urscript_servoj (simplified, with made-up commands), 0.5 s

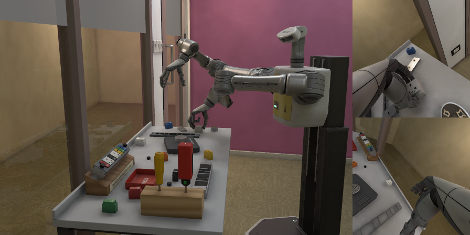R joints 69 73 -34 95 -101 86 -154, 633 -301 1094, 0 0 -100, 99 17 0, 104, tips 9 -10 133, 25 112 135, 7 113 135, -11 113 131. L joints 101 -6 -95 88 54 -70 105, 482 -344 835, 0 0 -100, -93 38 0, 45, tips 14 -20 134, 25 -81 135, 6 -81 135, -11 -43 71. Torso joints 620. Base. Camera 860 1656 1325, -12 -97 -21, -99 12 -2
right: servoj([1.2013, 1.2704, -0.5869, 1.6646, -1.7692, 1.4973, -2.6938])
right: rq_move(0)
right: set_thumb([0.009, -0.010, 0.133])
right: set_index([0.025, 0.112, 0.135])
right: set_middle([0.007, 0.113, 0.135])
right: set_ring([-0.011, 0.113, 0.131])
left: servoj([1.7609, -0.1042, -1.6531, 1.5314, 0.9424, -1.2222, 1.8367])
left: rq_move(145)
left: set_thumb([0.014, -0.020, 0.134])
left: set_index([0.025, -0.081, 0.135])
left: set_middle([0.006, -0.081, 0.135])
left: set_ring([-0.011, -0.043, 0.071])
set_torso([0.620])
set_base([0.000, 0.000, 0.0000])

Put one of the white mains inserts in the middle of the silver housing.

left: rq_move(193)
left: set_thumb([0.015, -0.043, 0.129])
left: set_index([0.024, -0.071, 0.133])
left: set_middle([0.006, -0.070, 0.133])
left: set_ring([-0.011, -0.043, 0.068])
